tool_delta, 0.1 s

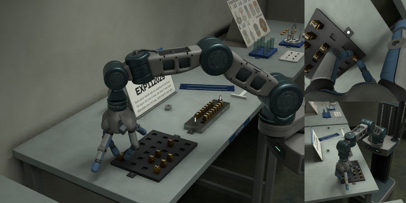R -114 665 1058, 1 100 0, -84 1 55, 22, tips 0 -21 157, 124 0 138, 0 20 157, -124 0 138. Base. Camera 1604, -1 42 91, 100 3 0

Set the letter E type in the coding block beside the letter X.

R499501505500501500501t500500500i500500500m500500500r500500500 B500500500
